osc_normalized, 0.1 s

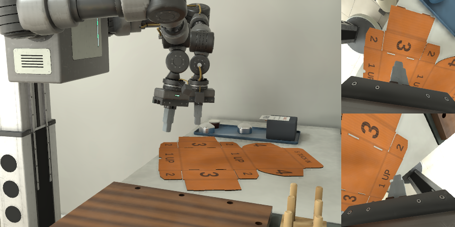R 399 -22 127, -13 -10 -99, -57 -80 16, 0. L 459 201 102, -3 0 -100, 96 27 -3, 0. Base. Camera 679 -1144 410, -23 95 -20, 97 23 0

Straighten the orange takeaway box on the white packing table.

[0.151, 0.016, -0.055, 0.012, -0.048, -0.205, 1.00, 0.026, -0.022, -0.021, 0.003, -0.003, -0.008, 1.00, 0.000, 0.000, 0.000]
